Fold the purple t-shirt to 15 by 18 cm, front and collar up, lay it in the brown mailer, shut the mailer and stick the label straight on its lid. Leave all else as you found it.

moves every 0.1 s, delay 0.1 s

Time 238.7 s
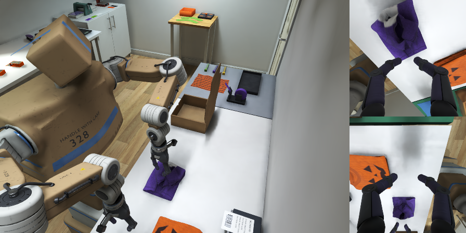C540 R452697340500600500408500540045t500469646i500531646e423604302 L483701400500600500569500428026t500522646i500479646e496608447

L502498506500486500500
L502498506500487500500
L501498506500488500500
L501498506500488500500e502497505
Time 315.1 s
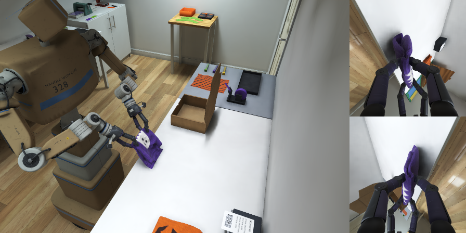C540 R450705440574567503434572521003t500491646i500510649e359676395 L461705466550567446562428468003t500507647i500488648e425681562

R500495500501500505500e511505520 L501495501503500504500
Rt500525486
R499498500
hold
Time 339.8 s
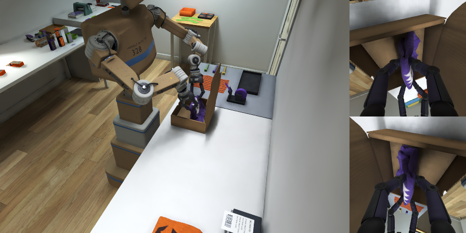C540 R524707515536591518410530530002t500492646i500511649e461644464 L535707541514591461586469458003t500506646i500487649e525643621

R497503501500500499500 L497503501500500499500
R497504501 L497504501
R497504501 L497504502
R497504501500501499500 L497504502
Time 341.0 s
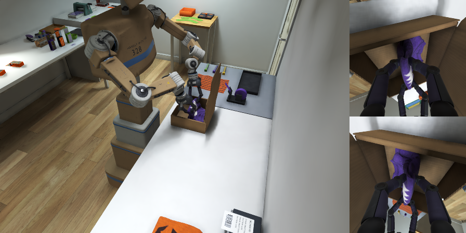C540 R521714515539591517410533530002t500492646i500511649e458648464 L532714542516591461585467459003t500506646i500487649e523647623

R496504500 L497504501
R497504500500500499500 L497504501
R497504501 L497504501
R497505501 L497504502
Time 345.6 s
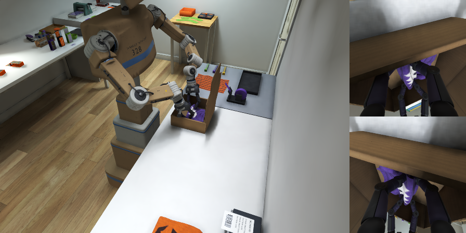C540 R520726516538591517410532530002t500492646i500511649e454653465 L530726543515591461585468458003t500506646i500487649e519652625

R500499499 L501499500
R502499499 L502499499
R503500499 L503499499
R503500498 L504499498
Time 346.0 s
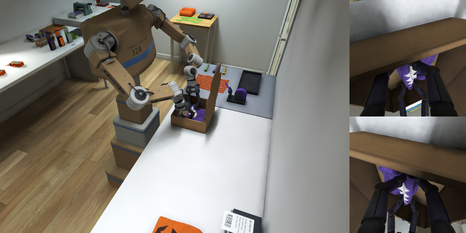C540 R520726516538591517410532530002t500492646i500511649e454653465 L531726542515591462585469458003t500506646i500487649e519652624

R504500498 L504499498
R504499498 L504499498
R504499498 L504500498
R504500498 L504500498
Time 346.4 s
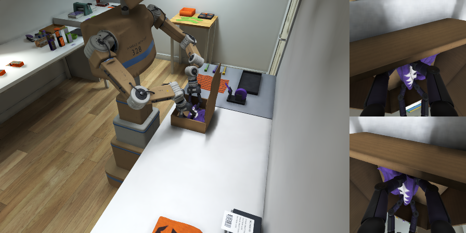C540 R522726515538591517410532530002t500492646i500511649e455652466 L533726542515591462585469458003t500506646i500487649e519651623

R504500498 L504499498
R504499498 L504499499
R504499498 L504500499
R504500498 L503500499
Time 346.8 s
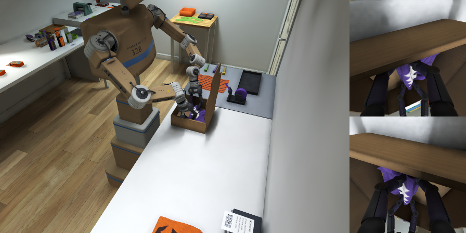C540 R524726514538591517410532530002t500492646i500511649e456652466 L535726541515591462585469458003t500506646i500487649e520651622

R503500498 L503499499
hold
hold
hold
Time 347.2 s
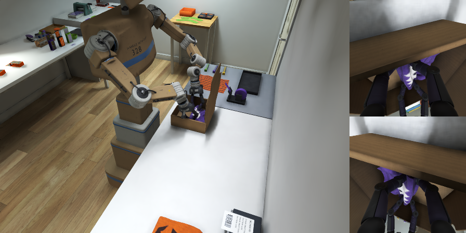C540 R525726514538591517410532530002t500492646i500511649e457651467 L536726540515591462585469458003t500506646i500487649e520650621

R499498500501500501500 L499498500500500501500
R499496500501500502500 L499496501500500502500
R499494500501501503500 L499494501501500502500
R499493500 L499493501501500502500
R498493500501500502500 L498493500501500503500
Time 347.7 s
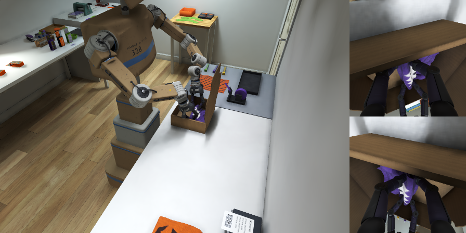C540 R525725514536592518410530531002t500492646i500511649e458650467 L536725540513592462586471458003t500506646i500487649e520650621

R498493501501500503500 L497493500501500503500
R498493501501500503500 L497492500501500503500
R498493501501500503500 L497493501501500503500
R497493501501500503500 L497493501501500503500
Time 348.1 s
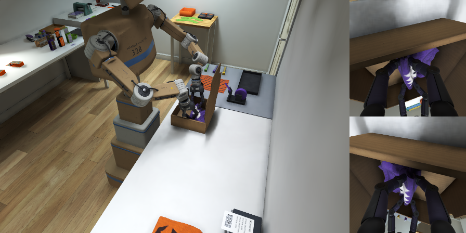C540 R525723514533592519409526531002t500492646i500511649e459649467 L536723540509593463587475457003t500506646i500487649e521648619

R497493501501500503500 L497493501501500503500
R496493501502500504500 L497493502502500504500
R496494501502500505500 L496494502502500504500
R496494502502500505500 L495494502502500504500
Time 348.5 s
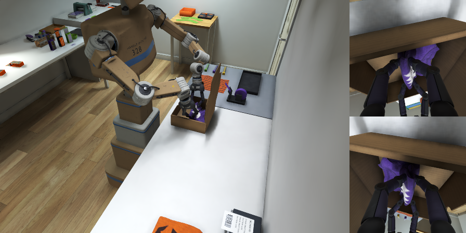C540 R524721514528594521407521532002t500492646i500511649e461647468 L535721541505594465588480457003t500506646i500487649e522646618

R495495502502500504500 L495495502502500504500
R494496502502500504500 L495496502502500504500
R494496502501500504500 L494497502501500504500
R494496502501500504500 L494497503501500504500
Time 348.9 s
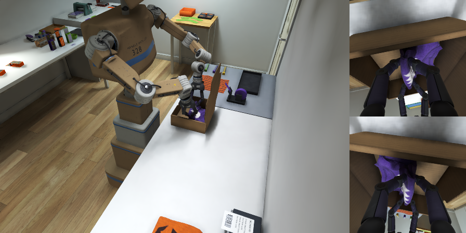C540 R522719515522594524406514532002t500493645i500511649e462646469 L533719542499595468589486456003t500506646i500487649e523645616

R494497502502500504500 L494497503502500504500
R494497503502500504500 L494497502502500504500
R494497503501500504500 L494496502502500504500
R493497502501500504500 L493497503501500504500t500476486
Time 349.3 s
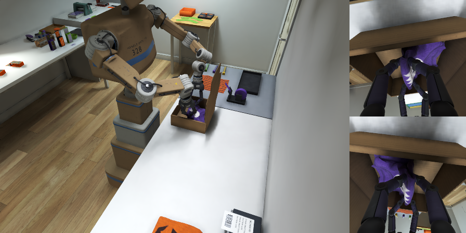C540 R520718516517595526406508532002t500493645i500511649e464645470 L531719542494595470590492456003t500506646i500487649e523644615

R494498502502500503500 L494498503501500504500
R494498502502500504500 L494498503502500504500
R493498502502500504500 L494498502502500504500
R494499502502500504500 L494500503502500504500e501495494
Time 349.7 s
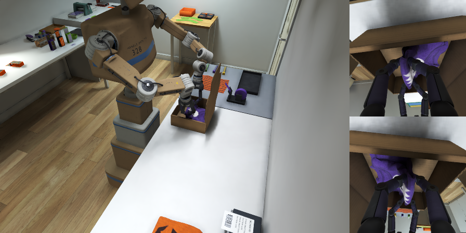C540 R518718517512595528405502532002t500493645i500512649e465644471 L529718543488595472590498456002t500506646i500487649e523643613

R494500503502500504500e506493504 L494500502502500504500e502494494
R494500503502500505500e507492504 L494500502502500504500e501494494
R494501502501500505500e506494505 L494501502502500504500e499495493
R494502502501500504500e505496506 L495502502502500504500i500540475e498496493
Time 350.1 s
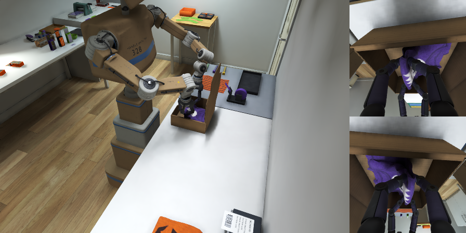C540 R516718518506595531405495532002t500493645i500512649e466642472 L526719544483595474590504456002t500506646i500487649e523642612

R494502502502500504500e504496506 L495502503501500504500e499497493
R495502501502500504500e505496506 L496502503501500504500e499497494
R496503502501500504500e505496507 L495503502501500504500e499497492
R496503502501500503500e505497508 L496503501502500503500e499496491
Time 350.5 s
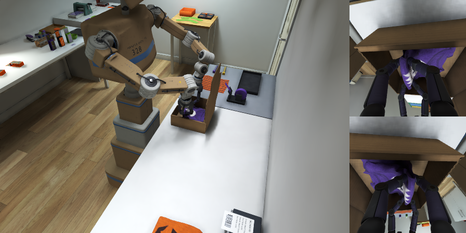C540 R514720518500594533406489532002t500493645i500512649e468641473 L525720545477594476589511456002t500506646i500487649e523641610

R496503501502500503500e504497508 L496502502502499503500
R495504501501500503500e504498508 L496503502501499503500
R496504501501500502500 L496504502501500503500
R497503501501500502500 L496504502
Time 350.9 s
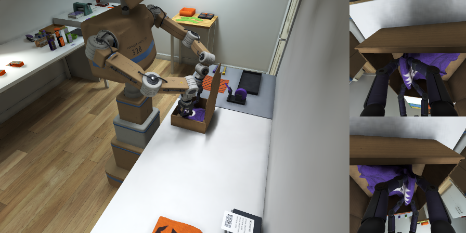C540 R513722519496594535406484532002t500493645i500512649e469640476 L523722545473594478589516457002t500506646i500487649e523640607

R496503501501500502500 L497503501501500502500
R496504501501500502500 L497504502
R496504501501500502500 L497504502501500501500
R497502501
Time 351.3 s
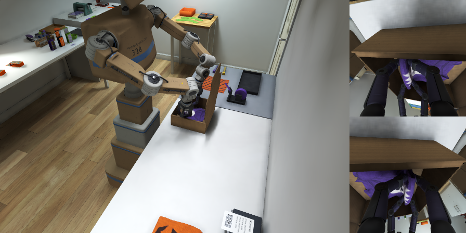C540 R512724519493593536407481531002t500493645i500512650e470640478 L523724546470593479588519457002t500506646i500487649e522640605

L498500501500500501500
hold
hold
hold
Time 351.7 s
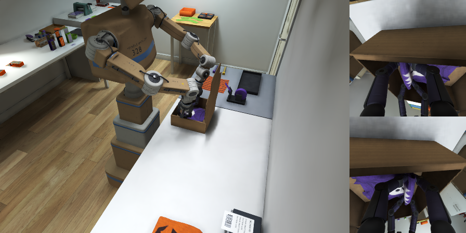C540 R511725519492593536407480531002t500493645i500512650e470641479 L522725546469593480588520457002t500506646i500487649e521641604

hold
hold
R497498500
hold
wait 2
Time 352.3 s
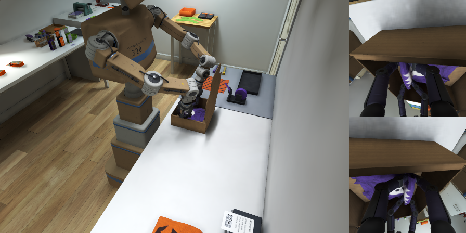C540 R511725519492593536407480531002t500493645i500512650e470641479 L522725546469593480588520457002t500506646i500487649e521641604

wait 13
R498499501
R498500501 L498500501
R497501501499500499500 L498501501500500499500
R497502500 L498502501500500498500
R498503500499500498500 L498502501499500498500
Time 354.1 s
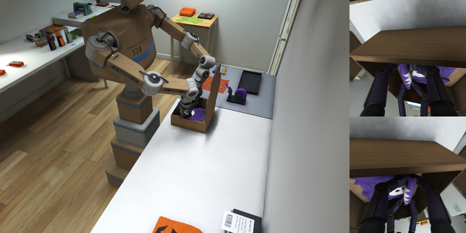C540 R511726519493593536407481531002t500493645i500512650e470641479 L522726546470593480588519457002t500506646i500487649e521641604

R498503500 L498503501499500498500
R498503501499501498500 L498503500
R499497500500500500500 L499497501500500500500
hold
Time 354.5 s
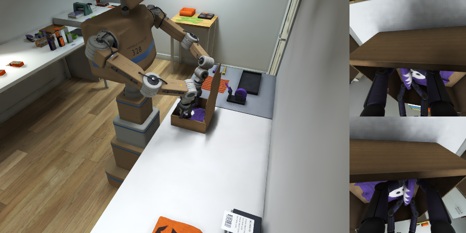C540 R511727519495594535407483532002t500493645i500512649e469642478 L522727546472594479589517457002t500506645i500486649e521642605

R499497500500500500500
hold
hold
hold
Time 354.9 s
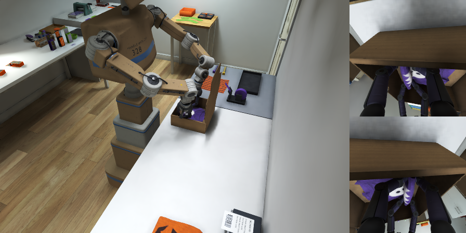C540 R511727519494594535407483531002t500493645i500512650e469642478 L522727546471593479588517457002t500506646i500486649e521642605

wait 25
R498498500499500498500 L498498500499500498500
R499498500499500497500 L499498500499500497500
R500499500499500496500 L500499500499500496500
R500499500499500496500 L500499500498500496500
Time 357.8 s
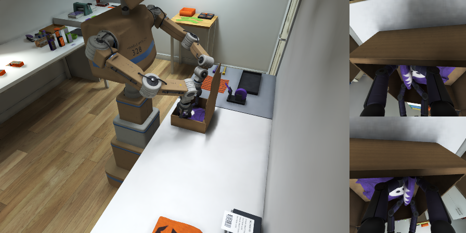C540 R511726519496594534406485532002t500493645i500512650e468643476 L522726546473594478589515456002t500506646i500486649e521642607

R500499500498500495500 L500499500498500495500
R501499499498501495500 L501500500498500495500
R501500499497500494500 L502500499498500494500
R501500499497500494500 L502499499497500494500
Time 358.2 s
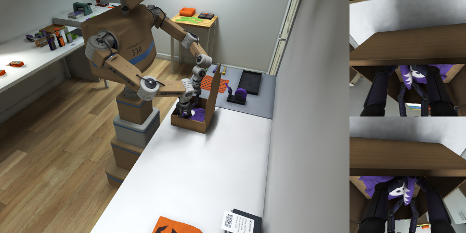C540 R512727519503595532406492532002t500493645i500512649e466644473 L523727545480595476589508456002t500506646i500486649e522644610

R502499499498500494500 L502499500497500494500
R502499499498500494500 L501500500497500494500
R502500499498500494500 L501500499498500494500
R501500500498500494500 L502499499498499494500
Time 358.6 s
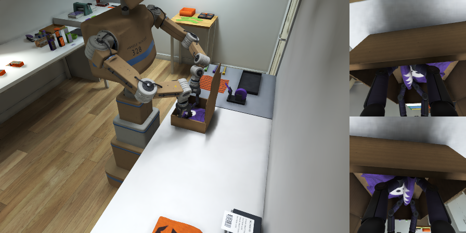C540 R514727518511595528405501532002t500493645i500512649e463646470 L525727545488595472590499456002t500506646i500487649e522645615

R501499500498500495500 L502499499498499495500
R501499499498501495500 L501500500497500495500
R501499500498501495500 L500500500498500496500
R501500500498500496500 L500500500498500496500
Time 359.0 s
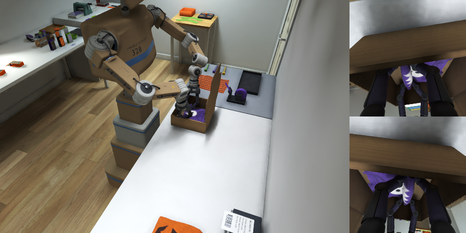C540 R515727518518595525406509532002t500493645i500512649e461647468 L526727544495595469590490456003t500506646i500487649e522646617

L500499499
L500499500
hold
hold
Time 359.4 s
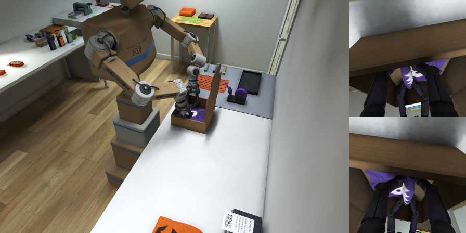C540 R515727518521595524406513532002t500493645i500512649e460648467 L526727544498595468589487457003t500506646i500487649e522647619

R499499500t500522488i500461475 L500499500t500477487i500539476
Rt500512493i500474484 Lt500488493i500526486
R500498499t500495499i500496494 L500498500t500506499i500505495
R500497499t500486500i500509497 L500497500501500500500t500516500i500492498
R500497500t500484501i500511498 L500497500t500516500i500490498
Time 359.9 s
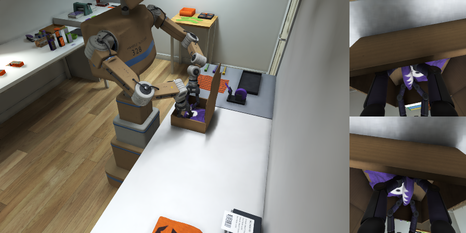C540 R516727517521595524406513532005t500490645i500512647e460648467 L527727544498595468589487457006t500510645i500487647e522647619

R500497500501500501500t500486501i500513500 L500497500501500501500t500514501i500488500
R500496500t500495501i500506501 L500497501t500505500i500494500
R500496500t500501500 L500496500500500501500t500500501i500499500
R500495500500500501500i500495499 L500495500500500501500t500497499i500505499
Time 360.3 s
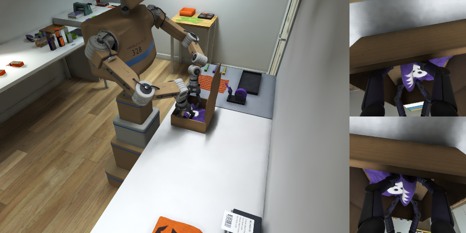C540 R516726517520595525406512532031t500475646i500523646e461647467 L527726544497595469589488456031t500525646i500477646e522646618

R500495500t500507498i500488497 L499495500t500493498i500511497
R499494500500500501500t500510497i500483495 L499494500500500501500t500489496i500517494
R498493501t500507498i500490497 L499492500t500492498i500512497
R498490501t500503500i500497500 L499490501t500497500i500504500
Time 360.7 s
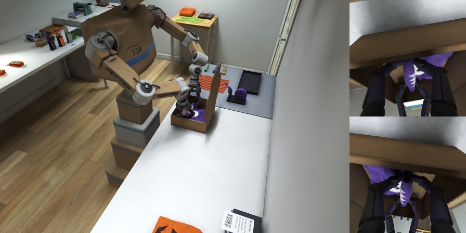C540 R516724517519595525406511532010t500484644i500511644e462646468 L527724544496595469589490457010t500516643i500489643e523645617

R498488500 L498488501i500499502
R498486500t500499501i500502502 L498487501t500501501i500498501
R498485500i500502501 L498485501t500501501i500498501
R498485501t500499501i500502501 L498484501i500498501
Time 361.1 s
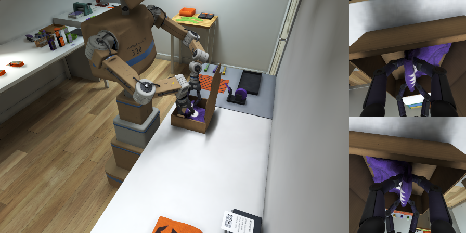C540 R516720517519595525406511532011t500484645i500512645e462644466 L527720544496595469589490457011t500516644i500488644e524643618

R498484501500500499500i500502501 L498484501500500499500t500501501i500498501
R498483501 L498484501500500498500i500498501
R498483501499499499500e504490497 L498484500
R499483501499500499500e506485495 L498483500499501499500e505489500
